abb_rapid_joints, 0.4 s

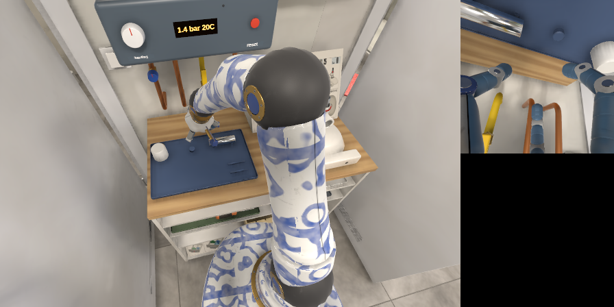R joints -16 22 5 112 -18 15 -49, 579 181 145, 51 14 -85, 3 98 18, 74, tips 0 -45 147, 39 23 147, -39 23 147. Torso joints 497. Base. Camera 14 141 713, 60 -9 -80, -14 -99 0
MoveAbsJ [-15.8,21.8,5.5,112.0,-17.7,15.1,-49.4], vmax, fine, tool0;
g_MoveTo 74.2;
Set_thumb [0.0,-45.3,146.7];
Set_index [38.9,22.5,147.1];
Set_middle [-39.1,22.5,147.1];
Set_torso [496.7];
Set_base [0.0,0.0,0.0];

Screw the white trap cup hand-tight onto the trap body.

MoveAbsJ [-23.7,30.1,8.8,102.6,-25.4,20.1,-55.5], vmax, fine, tool0;
g_MoveTo 74.7;
Set_thumb [0.0,-44.9,146.3];
Set_index [39.3,22.6,147.1];
Set_middle [-39.4,22.6,147.2];
